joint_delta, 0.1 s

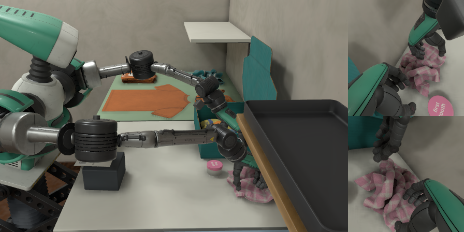R joints 112 20 -110 53 104 -42 3, 750 -91 836, 2 2 -100, 88 47 2, 48, tips 15 15 124, 21 78 126, 4 78 126, -13 78 122, -27 80 109. L joints 116 21 -102 67 87 -53 26, 705 36 888, 0 0 -100, -91 40 0, 36, tips 14 -21 124, 21 -72 125, 4 -72 125, -12 -73 121, -28 -74 109. Torso joints 145. Base. Camera 609 -935 1418, -9 91 -40, 100 10 0

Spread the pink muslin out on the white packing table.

R489498501495496508499499t500500500i500500500m500500500r500499500l500499500 L500500500500500500500501t500500500i500500500m500500500r500500500l500500500 B500500500
